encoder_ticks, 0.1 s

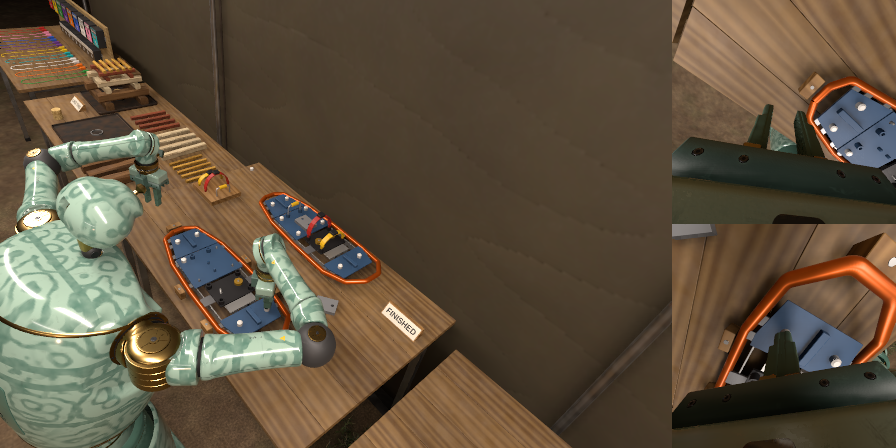R joints 102 44 -85 116 -128 115 89, 472 -170 881, 0 0 -100, -82 -58 0, 0. L joints 110 74 -81 115 144 -129 -72, 453 370 952, 0 1 -100, 34 -94 -1, 29. Torso joints 203. Base. Camera -78 -744 1829, 64 45 -62, 65 -75 12
3207,2544,1084,3369,587,3357,3061,0,3299,2889,1131,3353,3682,580,1225,29,203,0,0,2048

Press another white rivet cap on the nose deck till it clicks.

3209,2544,1085,3368,588,3358,3059,0,3298,2888,1131,3352,3682,580,1225,29,203,0,0,2048
